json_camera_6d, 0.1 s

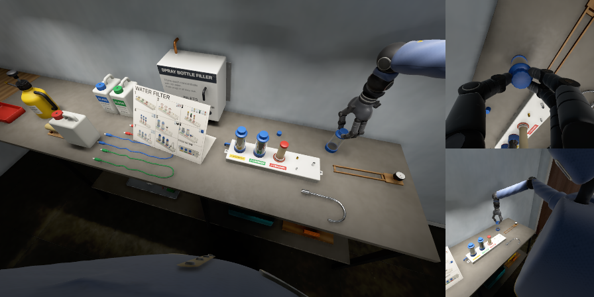R 575 -86 911, 1 60 80, 14 79 -60, 28, tips 0 -25 176, 15 26 178, -15 26 178. Base. Camera 824, -1 -61 -80
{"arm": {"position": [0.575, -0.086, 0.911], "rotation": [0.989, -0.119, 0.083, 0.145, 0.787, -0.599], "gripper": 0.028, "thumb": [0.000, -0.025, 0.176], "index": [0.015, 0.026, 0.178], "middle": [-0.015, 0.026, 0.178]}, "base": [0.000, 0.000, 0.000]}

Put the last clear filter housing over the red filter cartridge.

{"arm": {"position": [0.564, -0.102, 0.886], "rotation": [0.975, -0.178, 0.131, 0.221, 0.776, -0.590], "gripper": 0.014, "thumb": [0.000, -0.008, 0.169], "index": [0.015, 0.010, 0.173], "middle": [-0.015, 0.011, 0.174]}, "base": [0.000, 0.000, 0.000]}
